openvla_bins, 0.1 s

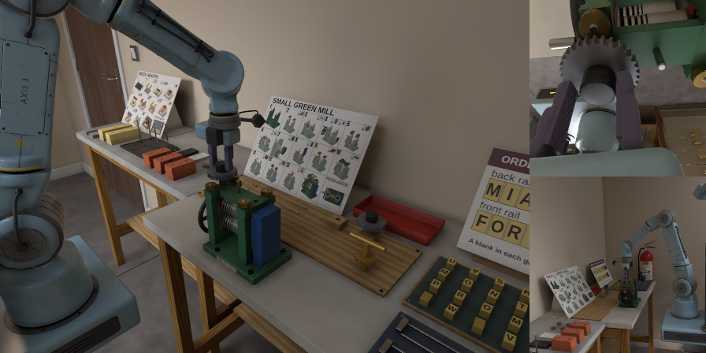R -85 -27 769, 1 90 43, 79 26 -56, 38. Base. Camera 1369, -1 -91 -42

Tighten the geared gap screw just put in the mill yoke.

129 127 131 127 90 111 135 128 128 128
